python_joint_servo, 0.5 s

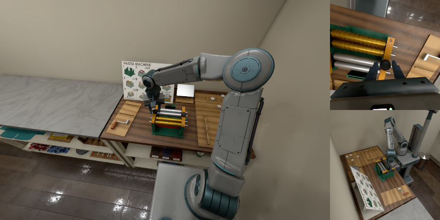R joints 12 34 66 108 -36 62 -129, 427 283 145, 0 0 -100, -31 95 0, 39. Torso joints 509. Base. Camera 2 161 657, 65 9 -75, 14 -99 0
arm.servo_j([0.202, 0.596, 1.159, 1.879, -0.626, 1.084, -2.249])
arm.gripper.move(0.039)
torso.move(0.509)
base.move(0.000, 0.000, 0.000)

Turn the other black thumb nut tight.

arm.servo_j([0.202, 0.596, 1.158, 1.880, -0.626, 1.083, -2.250])
arm.gripper.move(0.000)
